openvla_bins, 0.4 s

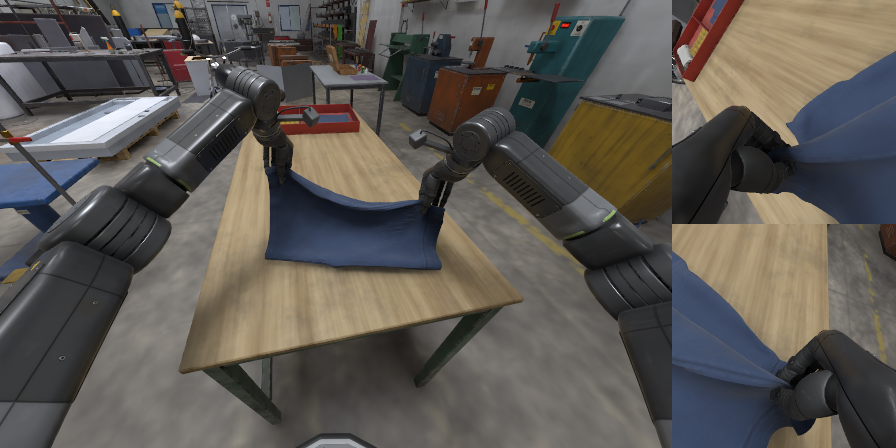R 224 -42 575, -13 85 51, 12 -49 86, 0, tips 16 39 125, 22 51 126, 4 49 125, -13 47 122, -28 49 109. L -140 -121 592, -12 84 53, -13 52 -84, 0, tips 15 -44 123, 22 -53 126, 3 -49 126, -12 -47 121, -28 -49 109. Base. Camera 1272, 0 -74 -67

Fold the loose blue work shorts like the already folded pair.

128 132 156 112 136 128 0 128 128 128 128 128 128 128 128 128 128 128 128 128 128 128 129 134 175 130 140 128 0 128 128 128 128 128 128 128 128 128 128 128 128 128 128 128 128 128 128
